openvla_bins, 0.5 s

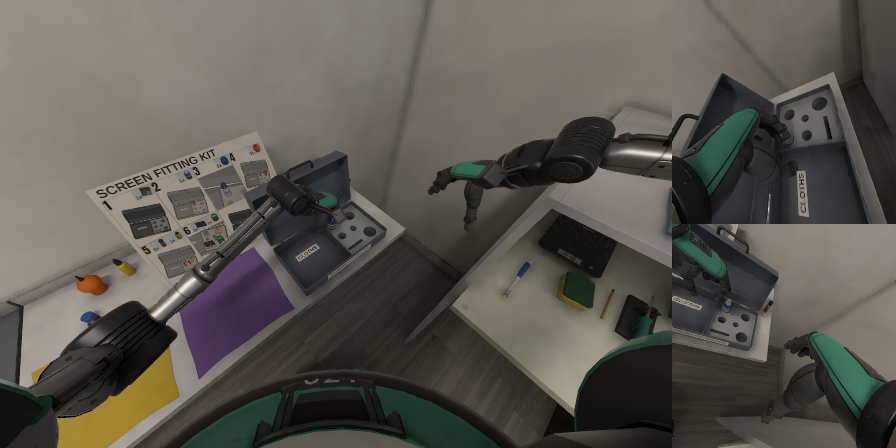R 249 -38 488, 0 64 77, -35 -72 60, 96, tips 15 -12 123, 21 106 124, 4 106 125, -13 107 122, -28 104 102. L -23 4 625, 2 64 77, -49 68 -55, 36, tips 15 -21 124, 23 -72 126, 6 -73 125, -10 -40 65, -21 -39 59. Base. Camera 603, 0 -64 -77

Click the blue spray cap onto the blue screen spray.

128 128 128 128 128 128 255 128 128 128 128 128 128 128 128 128 128 128 128 128 128 128 42 171 93 128 93 89 98 128 128 128 128 128 128 128 128 128 128 128 128 128 128 128 128 128 128
